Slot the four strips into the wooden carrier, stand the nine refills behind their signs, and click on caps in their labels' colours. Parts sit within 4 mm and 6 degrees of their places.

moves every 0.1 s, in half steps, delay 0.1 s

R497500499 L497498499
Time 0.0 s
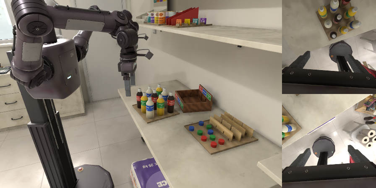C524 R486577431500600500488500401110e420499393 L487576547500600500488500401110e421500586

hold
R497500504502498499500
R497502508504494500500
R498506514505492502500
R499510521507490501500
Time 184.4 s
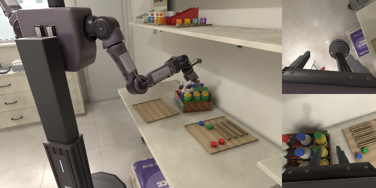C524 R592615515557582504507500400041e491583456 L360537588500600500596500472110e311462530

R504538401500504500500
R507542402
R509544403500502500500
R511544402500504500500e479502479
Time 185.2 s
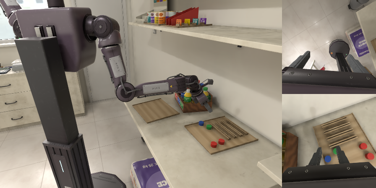C524 R596634469557582502502500400041e477586446 L359537588500600500596500472110e311462530

R515542402499502498500
R514542403499502498500
R511540406500504500500
R508536414
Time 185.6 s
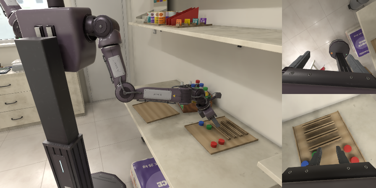C524 R599643450558582501501500400041e479584443 L360537588500600500596500472110e311462530

R505526436
R502516457
R500506478
hold
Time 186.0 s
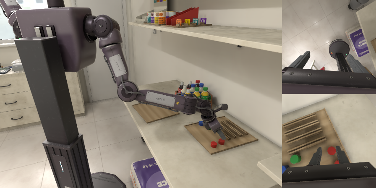C524 R601649435557582500500500400041e482582439 L360537588500600500596500472110e311462530

hold
hold
R496520497
R496540497
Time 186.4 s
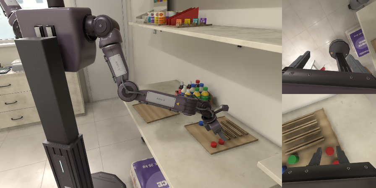C524 R601649435557582500500500400041e483582439 L360537588500600500596500472110e311462530

R497538499500502500500
R499524498
R497512499
hold
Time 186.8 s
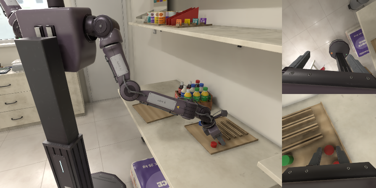C524 R601657434557582499499500400041e485581440 L360537588500600500596500472110e311462530

hold
R497498499500500500460
R499498498500500500460
R499498498500500500460
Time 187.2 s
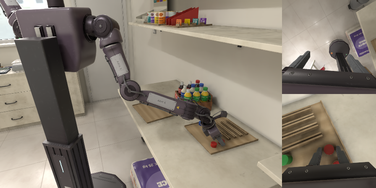C524 R600658435557582499499500400041e485581440 L360537588500600500596500472110e311462530

hold
R497498499500500500462
hold
hold
hold
